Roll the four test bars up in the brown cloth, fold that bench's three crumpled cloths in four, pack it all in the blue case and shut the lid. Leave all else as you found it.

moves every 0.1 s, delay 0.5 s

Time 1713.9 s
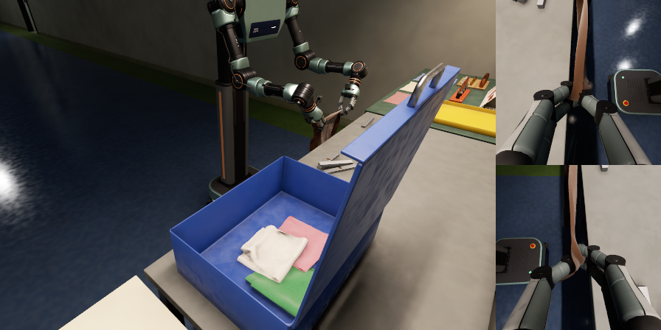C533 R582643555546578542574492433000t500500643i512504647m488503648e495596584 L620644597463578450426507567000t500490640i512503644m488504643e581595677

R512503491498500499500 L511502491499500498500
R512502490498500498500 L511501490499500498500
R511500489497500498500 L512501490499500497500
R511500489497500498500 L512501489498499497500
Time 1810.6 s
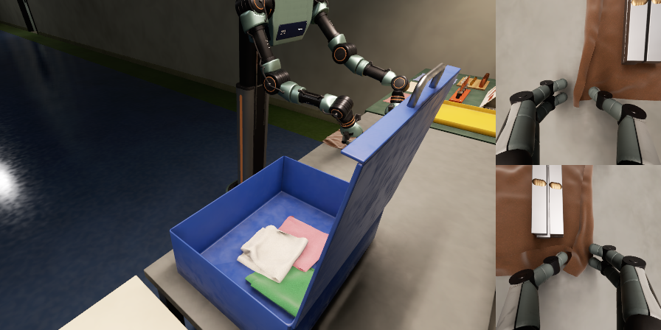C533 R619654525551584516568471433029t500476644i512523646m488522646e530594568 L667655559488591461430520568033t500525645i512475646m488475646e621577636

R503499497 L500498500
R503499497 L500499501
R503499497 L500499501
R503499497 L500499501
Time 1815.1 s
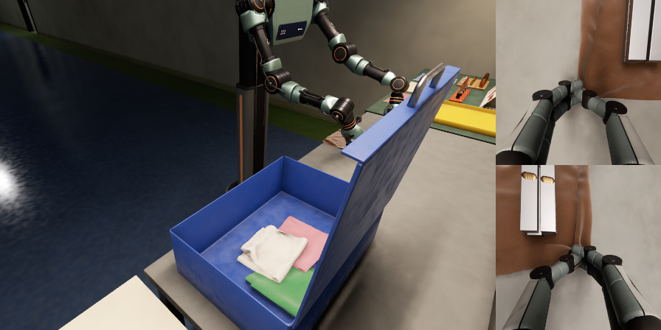C533 R620655524551584516568471433000t500496645i512498645m488503647e530593567 L666656561488592464430518569000t500502644i512499646m488499646e619578637

R500492501 L496492502
R500493501 L496492503t500492496i500507497m500507497
L497494502t500491495i500508496m500508496
Lt500502501i500498500m500497500
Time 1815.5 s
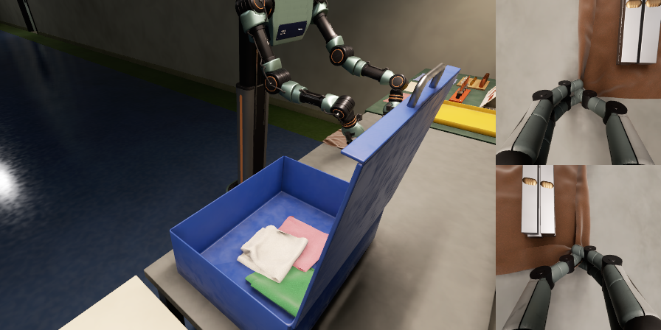C533 R620652524551585516568471433000t500496645i512498645m488503647e530593567 L665653562488592464430518569000t500503644i512499646m488499646e617582639

hold
hold
Lt500498499i500502499m500502499
Lm500502499
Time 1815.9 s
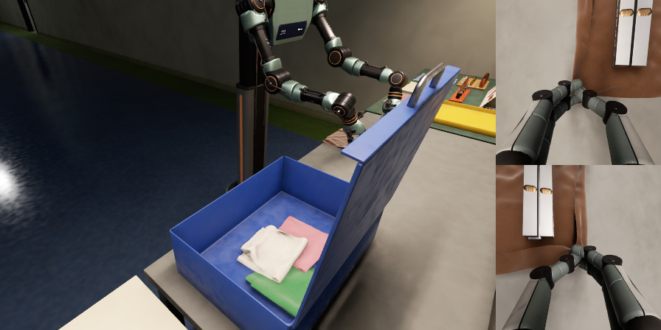C533 R620650524551584516568471433000t500496645i512498645m488503647e531594568 L664650562488592464430518569000t500503645i512498646m488499646e615583640

Lt500501500i500501500m500501500
Li500500499m500499500
Li500500499
hold
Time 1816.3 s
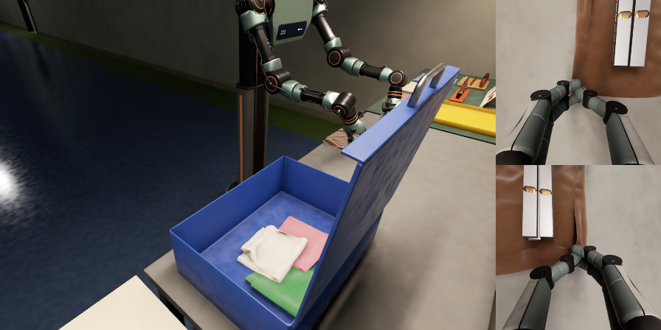C533 R621650524551584516568471433000t500496645i512498645m488503647e531593568 L664650562488592464430518569000t500503645i512497647m488497646e615583640

Lm500501500
Lt500500499i500501500m500501500
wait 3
R499496501501500501500 L499498501t500501500i500499500m500498500
R498493502503499502500 L498496500499500501500t500511501i500489501m500488501
R498491502504499503500 L497495500t500525502i500481501m500476501
R498492502504500504500 L498495501499500501500t500529501i500475501m500475501
R498492502504500503500 L498496501499500501500i500477500m500478500
R498493503504500503500 L498496500499500501500
R497494503503500502500 L497496500499500501500t500504500
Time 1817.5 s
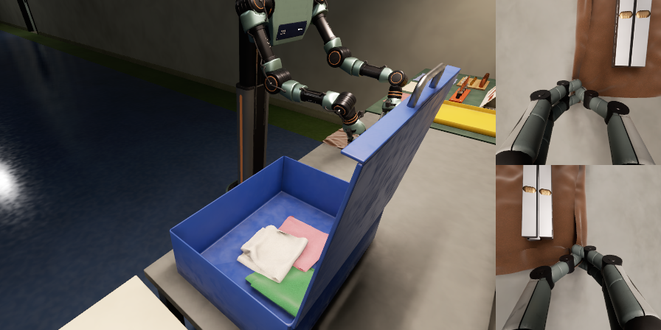C533 R620649524550585517569473433000t500496645i512498645m488503647e531593567 L663650562488592464430518569000t500504644i512497646m488497646e615583640

R497494504 L498496500499500501500i500497500
R495495505 L498497501499501501500t500500501i500500499m500500499
R495496505 L498497501499501501500t500499500i500501500m500501500
R495496505 L498497501499500501500
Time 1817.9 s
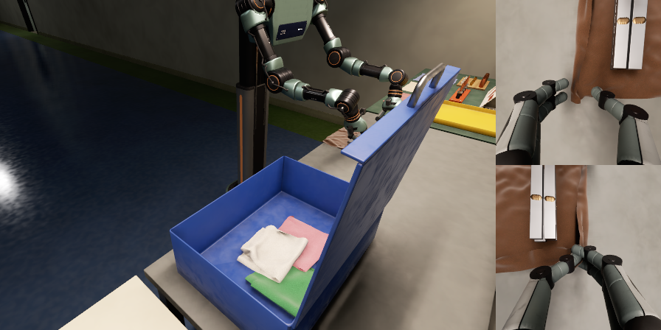C533 R620646525546586522570480432000t500496645i512498645m488503647e533591565 L663648562486592462429518569045t500533645i512471647m488471647e615584640

R496496506 L498497501499500501500
R496496506 L498497501499500501500
R496497505
R497498504 L499498501
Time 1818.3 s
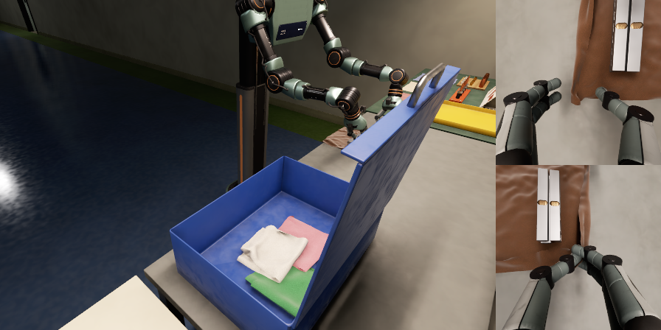C533 R618644527545586524570482431000t500496645i512498645m488503647e532592566 L662647562485591461430518569051t500535646i512467646m488467646e615584641

R498498502
hold
hold
hold
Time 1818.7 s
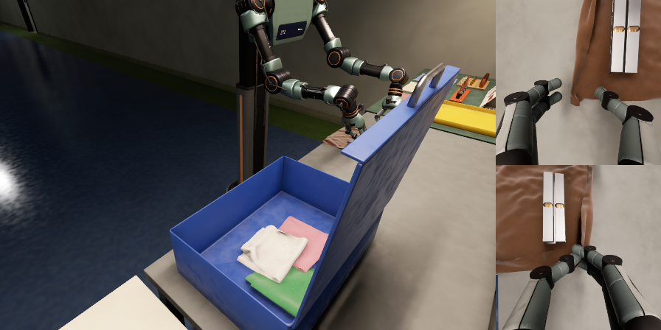C533 R617643528545586524570482431000t500496645i512498645m488503647e530594568 L662646562483590460429518569049t500534645i512467647m488467647e615584641

hold
L499498501
R500498501e503504498 Le501505499
Re503510498 Le501511499
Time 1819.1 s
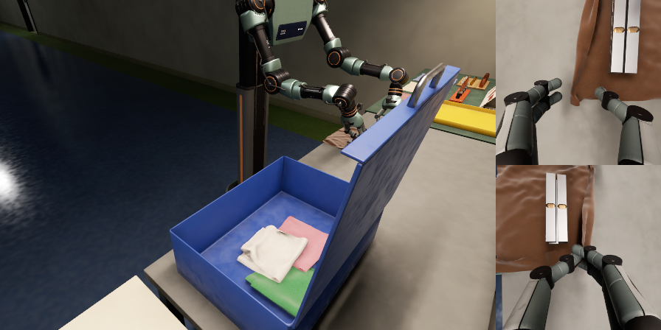C533 R616643529545586524570482431000t500496645i512498645m488503647e530594568 L662646562483590460429517569049t500534645i512467647m488467647e615584641

Re503514498 Le501515499
Re503515497 Le501516499
Re503517497 L499498501e501518499
Re504518497 Le502519499
Re504516496 Le502517498
R499499501e504515496 L499499500e502515498
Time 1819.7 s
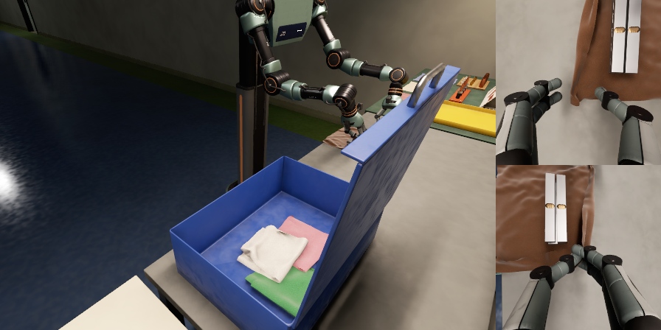C533 R616643529545586524570482431000t500496645i512498645m488503647e530598568 L662646562483590460429518569049t500534645i512467647m488467647e615588641

Re504512496 Le503512498
Re503509497 Le503510498
R499500501 L499499501
hold
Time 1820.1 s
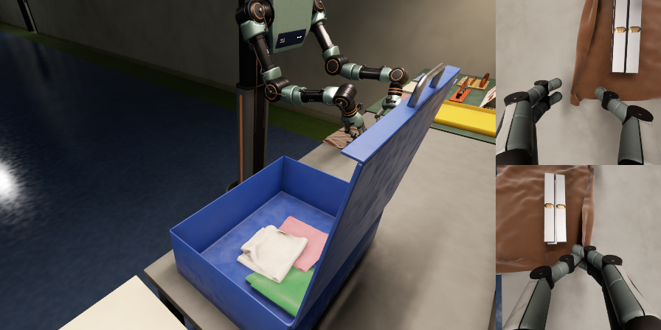C533 R616643529545586524570482431000t500496645i512498645m488503647e531605567 L662646562484590460429518569049t500534645i512467647m488467647e614597641

R499499500
hold
hold
hold
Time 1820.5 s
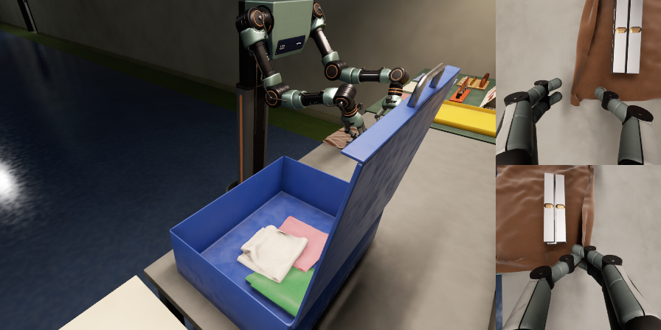C533 R616643529545586524570482431000t500496645i512498645m488503647e532610567 L662646562484590460429518569049t500534645i512467647m488467647e614601641

L492500490497501503500t500508500i500492500m500492500
L484501480494502506500t500510500i500490500m500490500
L480501475493502508500t500509500
L481501475494501508500i500495500
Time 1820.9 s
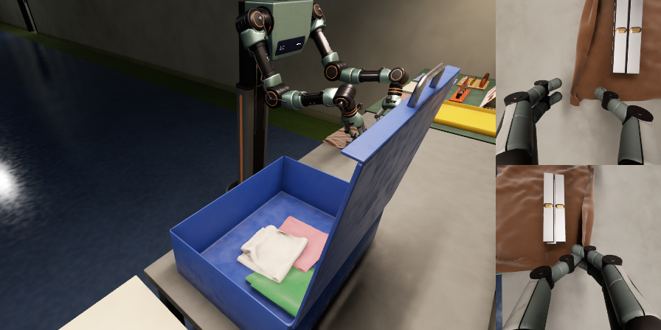C533 R616643529545586524570482431000t500496645i512498645m488503647e532610567 L662646562483590460429518569049t500534645i512467647m488467647e614601641

L481502475494501507500
L482502478494502506500
L484504484495501505500
L488506488496501504500
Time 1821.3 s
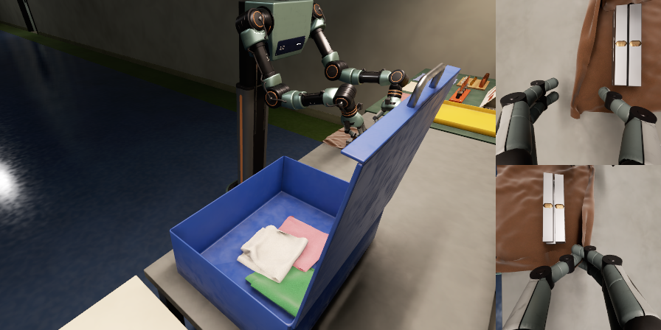C533 R616643529545586524570482431000t500496645i512498645m488503647e532610567 L656647555476586455430517569066t500542645i512459647m488459647e614599638

L490507491496501503500
L490507491496501503500
L492507494498500502500
L495506495
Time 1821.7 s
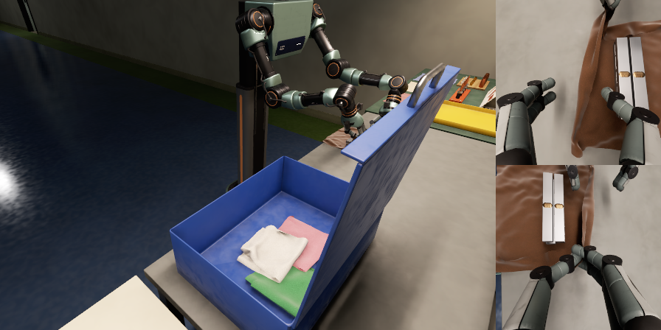C533 R616643529545586524570482431000t500496645i512498645m488503647e532610567 L649648545467580449429515569069t500544645i512458647m488458647e614596634

L497506497
L498506498
L500505498
L502503497499500500500
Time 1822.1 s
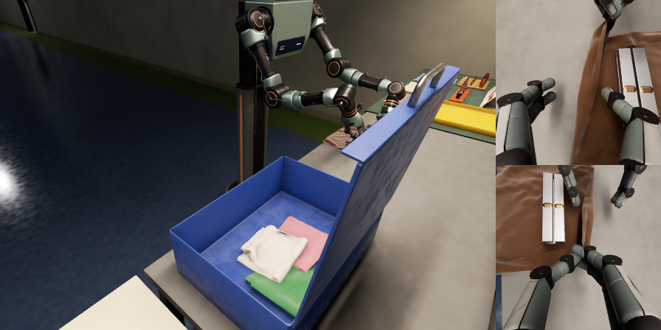C533 R616643529545586524570482431000t500496645i512498645m488503647e532610567 L645652541464576446429515569069t500544645i512458647m488458647e615594632

L503501497
L504500497e511487492
L506499497e512483491
L507498498
